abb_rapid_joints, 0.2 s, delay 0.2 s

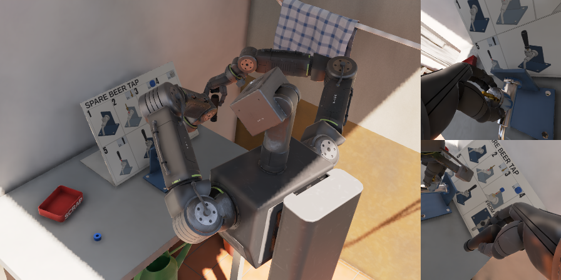R joints -49 121 55 104 108 -49 1, 534 -236 220, 0 0 -100, 79 61 0, 22, tips 13 22 105, 21 56 106, 5 56 106, -8 35 49, -18 34 45. L joints 123 -11 -129 86 105 -80 138, 503 -26 124, 0 0 -100, -55 -84 0, 34, tips 12 -14 105, 21 -61 106, 6 -61 105, -9 -35 47, -18 -35 43. Torso joints 696. Base. Camera -521 727 1130, 59 -54 -60, -63 -77 6
T_ROB_R: MoveAbsJ [-49.4,120.8,54.7,104.4,108.3,-49.1,1.2], vmax, fine, tool0;
T_ROB_R: g_MoveTo 21.7;
T_ROB_R: Set_thumb [13.5,21.7,104.7];
T_ROB_R: Set_index [20.6,56.2,105.7];
T_ROB_R: Set_middle [4.9,55.7,105.5];
T_ROB_R: Set_ring [-8.1,35.0,49.0];
T_ROB_R: Set_little [-18.3,34.1,44.5];
T_ROB_L: MoveAbsJ [122.9,-10.9,-129.5,85.6,105.1,-80.5,138.2], vmax, fine, tool0;
T_ROB_L: g_MoveTo 34.1;
T_ROB_L: Set_thumb [11.8,-14.1,104.6];
T_ROB_L: Set_index [20.9,-61.2,105.6];
T_ROB_L: Set_middle [5.6,-60.6,105.5];
T_ROB_L: Set_ring [-8.6,-35.2,47.3];
T_ROB_L: Set_little [-18.4,-35.1,42.8];
Set_torso [695.6];
Set_base [0.0,0.0,0.0];

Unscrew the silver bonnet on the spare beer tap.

T_ROB_R: MoveAbsJ [-49.2,120.8,54.7,104.4,108.4,-49.3,1.3], vmax, fine, tool0;
T_ROB_R: g_MoveTo 6.4;
T_ROB_R: Set_thumb [13.5,29.2,103.2];
T_ROB_R: Set_index [19.9,52.5,105.0];
T_ROB_R: Set_middle [4.9,51.7,103.5];
T_ROB_R: Set_ring [-8.1,35.6,49.2];
T_ROB_R: Set_little [-18.1,34.2,44.7];
T_ROB_L: MoveAbsJ [121.5,2.5,-123.6,102.4,80.0,-69.0,118.5], vmax, fine, tool0;
T_ROB_L: g_MoveTo 41.7;
T_ROB_L: Set_thumb [12.1,-10.5,104.6];
T_ROB_L: Set_index [20.7,-64.8,105.6];
T_ROB_L: Set_middle [5.6,-65.2,105.6];
T_ROB_L: Set_ring [-8.7,-34.7,47.2];
T_ROB_L: Set_little [-18.0,-35.1,42.7];
Set_torso [694.1];
Set_base [0.0,0.1,0.0];
